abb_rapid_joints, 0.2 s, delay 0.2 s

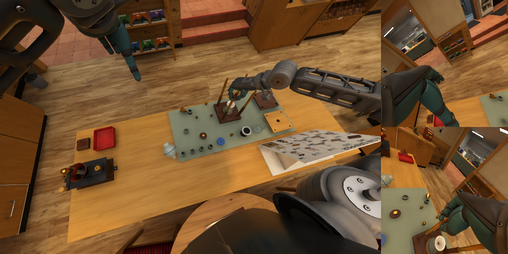R joints 74 102 -87 125 86 -42 0, 421 -410 272, -1 0 -100, 92 40 -1, 3, tips 14 38 124, 24 57 125, 6 55 125, -10 43 56. L joints 110 14 -77 89 73 -98 72, 531 -39 564, 0 0 -100, -100 0 0, 96, tips 15 12 123, 21 -106 124, 4 -106 125, -13 -107 122. Torso joints 496. Head -31 67. Camera 210 -30 796, 33 -20 -92, -52 -86 0
T_ROB_R: MoveAbsJ [74.5,102.0,-86.7,124.7,85.9,-41.9,-0.2], vmax, fine, tool0;
T_ROB_R: g_MoveTo 2.8;
T_ROB_R: Set_thumb [13.7,38.1,124.0];
T_ROB_R: Set_index [24.2,56.6,125.5];
T_ROB_R: Set_middle [5.6,55.1,124.7];
T_ROB_R: Set_ring [-9.9,42.8,55.6];
T_ROB_L: MoveAbsJ [109.7,14.2,-77.0,89.0,73.0,-98.0,71.7], vmax, fine, tool0;
T_ROB_L: g_MoveTo 96.0;
T_ROB_L: Set_thumb [15.1,12.0,123.1];
T_ROB_L: Set_index [21.1,-105.7,124.2];
T_ROB_L: Set_middle [4.0,-106.2,125.3];
T_ROB_L: Set_ring [-12.5,-106.9,121.6];
Set_torso [495.9];
Set_head [-31.0,67.1];

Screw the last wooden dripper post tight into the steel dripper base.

T_ROB_R: MoveAbsJ [72.8,100.2,-85.6,133.8,52.2,-55.7,58.2], vmax, fine, tool0;
T_ROB_R: g_MoveTo 0.0;
T_ROB_R: Set_thumb [16.8,51.5,119.1];
T_ROB_R: Set_index [21.9,47.8,122.4];
T_ROB_R: Set_middle [5.6,49.4,122.2];
T_ROB_R: Set_ring [-9.9,42.6,55.8];
T_ROB_L: MoveAbsJ [109.7,14.2,-77.1,89.0,73.0,-98.0,71.8], vmax, fine, tool0;
